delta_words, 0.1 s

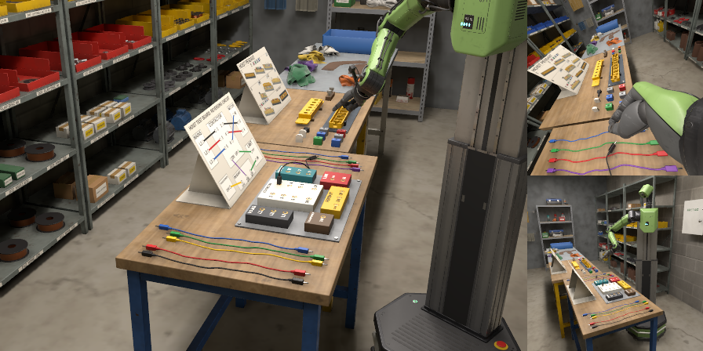R 278 656 2162, -72 65 26, 48 20 85, 0, tips 14 38 124, 18 49 125, 6 44 72, -10 41 64. Base. Camera 1676, 0 40 92, 100 -1 0

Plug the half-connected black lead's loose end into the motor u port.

R left 4 down 1 near 3 tipaway 0t501504499i500501500m500500501r500500500 B536499458
